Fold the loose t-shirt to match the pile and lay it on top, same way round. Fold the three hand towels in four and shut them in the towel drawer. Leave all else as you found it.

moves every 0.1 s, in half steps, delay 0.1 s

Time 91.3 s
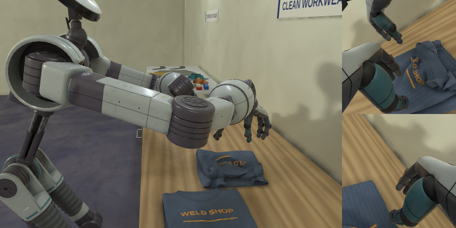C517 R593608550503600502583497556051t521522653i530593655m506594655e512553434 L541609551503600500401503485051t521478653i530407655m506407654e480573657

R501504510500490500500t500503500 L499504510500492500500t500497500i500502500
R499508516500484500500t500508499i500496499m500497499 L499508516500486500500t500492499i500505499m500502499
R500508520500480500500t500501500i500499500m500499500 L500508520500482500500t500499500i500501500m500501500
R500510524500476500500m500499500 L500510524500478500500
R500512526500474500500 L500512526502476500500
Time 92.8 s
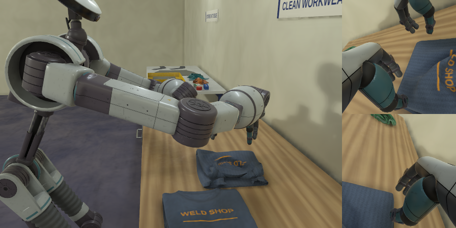C517 R593617567501600503533497594046t521525653i530592654m506591654e516560451 L541617569503600502425503434046t521475653i530409655m506408654e477581655

R500520524500470500500e506512546 L502518526502474500500e523442510
R498528528500472500500 L500526528500474502500e517458509
R498534530500472500500 L502532524500474502500e514470503
R500534524500472500500 L503534518500476500500e514476497
R499532518498474500500 L503532510500478500500e515482493
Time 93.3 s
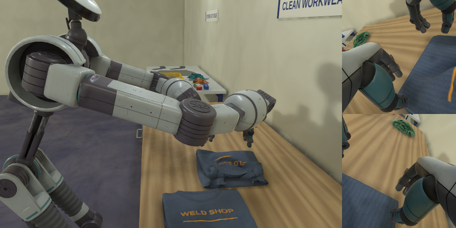C517 R592623574500600504507496600046t521525653i530592654m506591654e517564463 L542623575502600503443504418046t521475653i530409655m506408654e482570657

R497530512498478500500 L500528506500480500500e513486491
R497522510500484500500 L500522504500484502500e511492491
R501514508500488500500 L502514504500490500500e507494493
R498512504 L500510502500494500500e504498496
L500502502
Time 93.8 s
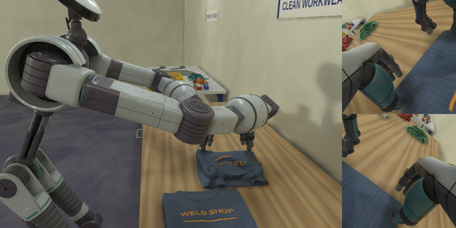C517 R592630577499600504491496599046t521525653i530592654m506591654e517566473 L542630576502600503455503411046t521475653i530409655m506408654e485567655

hold
hold
R502508496 L500508498e504496498
R501516490 L502518498e508492495
R501524486 L500526496e510492495
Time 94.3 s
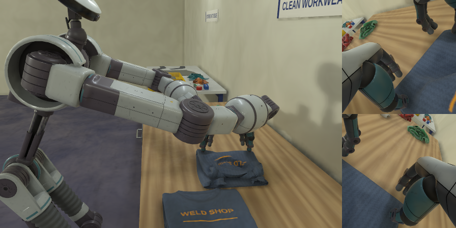C517 R592631576500600503491497600046t521525653i530592654m506591654e517566474 L542631576502600503456503411046t521475653i530409655m506408654e485567654

R503526484 L500526496e509492493
R503526486 L500526496e507490493
R501528490 L500526498e507490493
R498528496 L500526498e507492493
R498526498 L500522500e508492495
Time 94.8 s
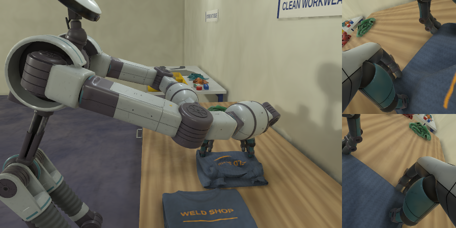C517 R592637573500600504491496600046t521525653i530592654m506591654e516570473 L542638575502600503456503410046t521475653i530409655m506408654e487564653

R502512498 L502510500e504492498
Rt500499500 L500506500
Ri500499500
hold
hold
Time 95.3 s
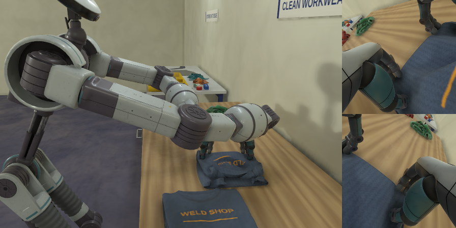C517 R592639573500600504491496600045t521526653i530591654m506591654e515571473 L542639575502600503456503410046t521475653i530409655m506408654e488563653

Rt500501500i500499500m500499500 L500506498i500502500m500501500
R502506498t500504500i500495500m500495500 Lt500496500i500505500m500505500
R502506496 L500506498i500505500
Rt500504500i500496500m500495500 L500506498i500505500m500505500
R502504496t500504500i500495500m500495500 L498506496t500496500i500506500m500505500
Rt500504500m500495500 Li500506500m500505500
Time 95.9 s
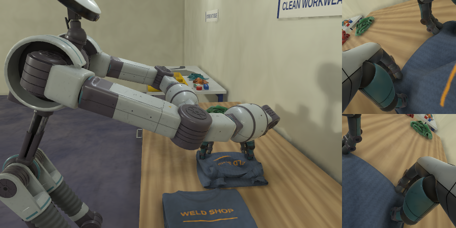C517 R592639572500600503491497600037t521529653i530586654m506586654e515571473 L542639575502600503456503410039t521472653i530414655m506413654e488563652

R502504496t500504500i500495500m500495500 L498506498t500496500i500506500m500505500
Rt500504500i500495500m500495500 L500506498t500496500i500507500m500505500
R502504496t500505500i500495500m500495500 L500506496t500495500i500507500m500505500
Rt500505500i500495500m500495500 Lt500495500i500508499m500506500
R502506496t500505500i500494500m500494500 L498506498t500495500i500508499m500506500
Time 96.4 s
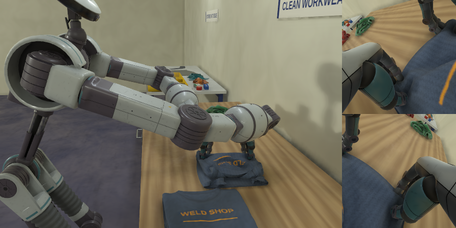C517 R592639571500600503491497600026t521533653i530580655m506579655e515571472 L542639574502600503456503410028t521469653i530422656m506420655e488563652

Rt500506500i500494500m500494500 L498506498t500494500i500508499m500506499
R502506496t500506499i500493499m500494499 L498506496i500507499m500507499
R502506496t500507499i500492499m500493499 Lt500493499i500507499m500506499
R502506496t500507499i500493499m500493499 L498506498t500493500i500506500m500506500
R502506496t500506500i500493500m500494500 L498506498t500493500i500506500m500506500
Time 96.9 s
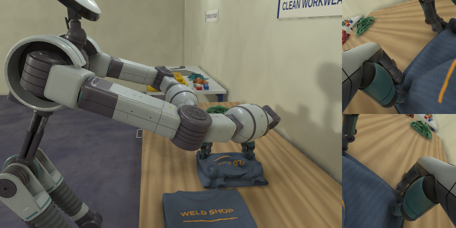C517 R592639571500600504491496600014t521538653i530572655m506572655e515571472 L541639573502600503456503410015t521464654i530430655m506427655e489564651

Rt500500499i500493499m500494499 Lt500499499i500507499m500506499
Rt500500499i500492499m500493499 Li500509498m500508499
Ri499497499m500492499 Li500504499m500507499
Rt500502500m500493499 Lm500507499
R502506498t501512498i499491497m501496497 Lt500493499i499505498m501503498
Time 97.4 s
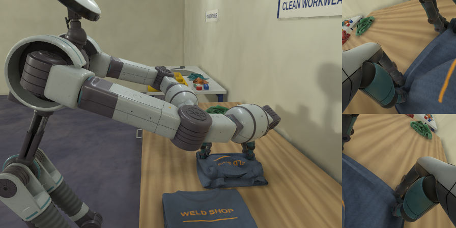C517 R592639571500600504491496600010t522536653i530568655m505565656e515571471 L541639573502600503456503410010t522465653i530435655m505433656e489564651

Rt502522494i499484494m501493495 Lt501483496i499511496m501506496
Rt503530490i499480492m501491494 Lt502474493i499517493m501509495
Lt502473491i499518492m501510495
R502500500 L500500500t502474491i499518492e506490498
R502492500m501491496 L500490498t502474491i498518492e510478497
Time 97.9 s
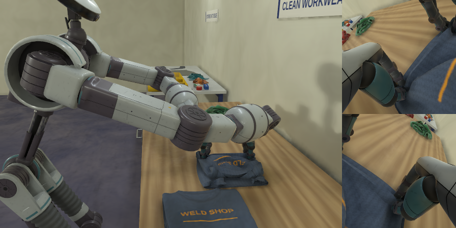C517 R592639570500600504491496600003t522540653i527564654m506564654e515571471 L541639573502600503456503410004t522461653i530437655m506436654e489564651

R502480498i501482493 L500478496m500509496e516462497
R500468498 L500468494t501473491i492514494e520450494
R498462496t503527491m500491496 L501462492m500509496e521440492
R498460494i503482493 L501460490500502502500i494515493m500509496e521438490
R499462492t503528491 L499460488t503473491i498518492m501509496e521436488
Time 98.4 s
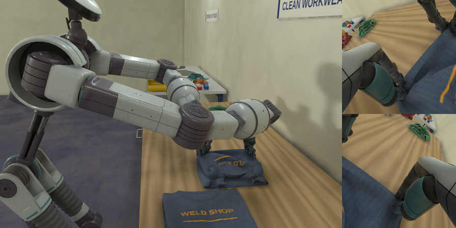C517 R592632570500600503491497600002t521540653i525563654m506562654e516569469 L541632572502600503456504411001t521460653i530438655m506438654e493554650

R499464490t503529490i503481492m501491496 L499462486500504502500e519436488
R499460490 L503460486m501509496e519436484
R499462488 L501462488t504472490e513450489
R497464488t502530490m502490495 L501462488500502500500e511452489
R499464490i493485494 L501462486e513444485
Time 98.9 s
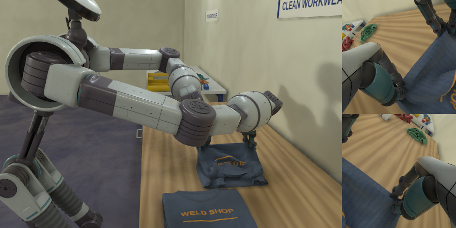C517 R592622567500600503491497600001t522540654i536560654m505562655e517564464 L541622568502600503453503412001t520460653i528439654m505439654e497538647

R499468492 L501466488e511452485
R499476492 L499476492500502502500
R500486494t502530489m500489494 L500488496
hold
R500500502
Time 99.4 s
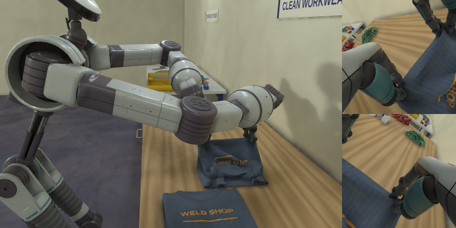C517 R591616565500600504491496600001t522540654i537559654m505563655e517561461 L541616566501600503452503412001t520460653i528439654m505439654e499529645

hold
Rm502489495
L500498500
R500492498 L500490496e503490492
R500482494 L499482492e505472490
R499468488 L499470486e509452481
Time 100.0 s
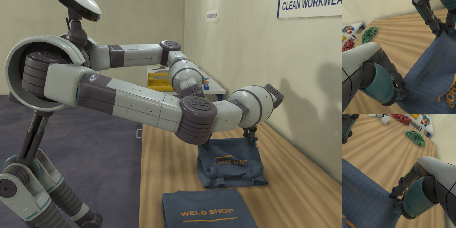C517 R591616565500600503491496600000t522540654i537559654m505562656e517561461 L541615566501600503452503412001t520460653i528439654m505439654e499528645

R497460484498500500500 L496462480e509454481
R496450480498502500500 L496450476498502502500e505454486
R498442478 L496444474e504436480
R498440478498502500500 L498438472498504502500e504432476
R496436478 L495436468e502428476
